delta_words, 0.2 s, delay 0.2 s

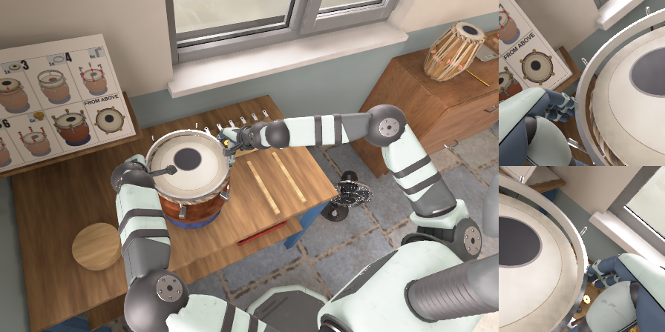R 19 740 529, -21 97 -11, -41 1 91, 81, tips 13 -9 102, 18 89 104, 3 90 105, -11 90 102. L -185 739 425, 21 97 11, 51 -1 -86, 81, tips 9 10 102, 17 -90 104, 3 -89 105, -11 -90 102. Base. Camera 1012, 11 83 54, 99 -13 0

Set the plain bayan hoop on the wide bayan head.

R left 3 down 2 near 3 ccw 1 close 10t507502500i502500500 L right 6 down 2 away 2 tipaway 0 close 9t507497501i504505501 B500500500
